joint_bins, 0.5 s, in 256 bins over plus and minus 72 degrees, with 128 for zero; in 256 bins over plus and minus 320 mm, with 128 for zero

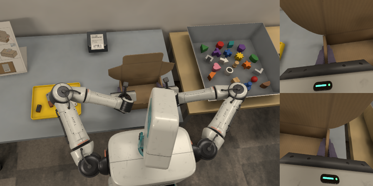R joints 104 46 -112 134 -139 76 98, 498 -160 28, 72 1 -70, 2 -100 1, 9. L joints 110 22 -115 125 -130 80 114, 492 69 27, 71 2 -70, 2 -100 0, 10. Torso joints 198. Base. Camera -153 149 1250, 44 -14 -89, -15 -99 8

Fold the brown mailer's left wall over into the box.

122 127 124 129 114 130 134 15 128 128 128 128 128 128 128 16 128 128 128 128
